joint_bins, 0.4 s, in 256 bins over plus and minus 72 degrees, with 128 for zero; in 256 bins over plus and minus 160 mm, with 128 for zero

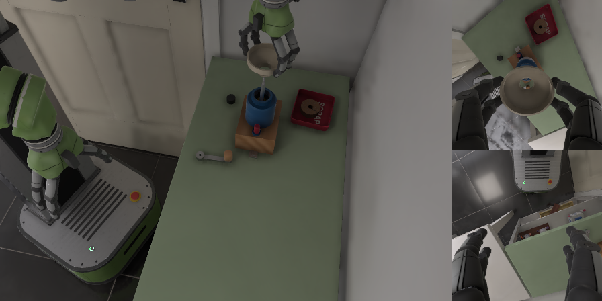R joints -17 -45 85 78 105 165 32, 373 -108 236, 0 0 -100, 0 100 0, 126, tips 18 -74 147, 18 74 147, -18 74 147, -18 -74 147. L joints 17 9 78 25 121 147 -91, 552 345 290, 0 0 -100, 97 -24 0, 75, tips 19 46 147, 18 -45 147, -18 -47 147, -18 46 147. Torso joints 761. Base. Camera 824 -256 918, -29 45 -84, 85 53 0

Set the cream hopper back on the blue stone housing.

128 128 128 128 128 128 128 255 128 128 128 128 128 128 128 128 128 128 128 128 128 127 125 131 130 126 130 122 128 128 128 128 128 128 128 128 128 128 128 128 128 128 128 128
